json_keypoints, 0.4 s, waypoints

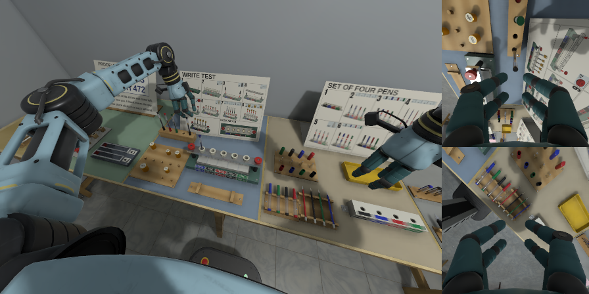R 391 -278 258, 0 0 -100, 76 -65 0, 30, tips 19 -23 131, 19 23 131, -19 24 131, -19 -23 131. L 597 290 179, 3 -26 -97, 100 9 0, 23, tips 19 20 131, 19 -20 131, -19 -19 131, -19 19 131. Base. Head 15 50. Camera 128 20 567, 62 17 -77, 26 -97 0
{"right": {"points": [390.6, -278.0, 378.3, 371.9, -261.9, 258.3, 409.8, -294.1, 258.3], "thumb": [18.5, -22.8, 131.2], "index": [18.6, 23.2, 131.2], "middle": [-18.6, 23.5, 131.0], "ring": [-18.6, -23.5, 131.1]}, "left": {"points": [594.0, 321.2, 294.8, 618.7, 292.0, 179.0, 575.7, 288.3, 178.9], "thumb": [18.7, 19.5, 130.6], "index": [18.6, -19.8, 131.3], "middle": [-18.6, -19.1, 130.8], "ring": [-18.6, 19.3, 130.8]}, "base": [0.0, 0.0, 0.000], "head": [0.263, 0.871]}

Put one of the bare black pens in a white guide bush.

{"right": {"points": [390.8, -277.9, 378.2, 371.9, -261.8, 258.2, 410.1, -294.3, 258.3], "thumb": [18.6, -23.4, 131.8], "index": [18.6, 23.8, 131.1], "middle": [-18.6, 23.2, 130.9], "ring": [-18.6, -23.2, 131.0]}, "left": {"points": [594.1, 320.2, 263.2, 618.6, 291.2, 147.3, 575.6, 287.1, 147.3], "thumb": [18.7, 19.4, 130.6], "index": [18.6, -19.6, 131.3], "middle": [-18.6, -18.7, 130.9], "ring": [-18.6, 19.4, 130.8]}, "base": [0.1, 0.0, 0.000], "head": [0.263, 0.870]}
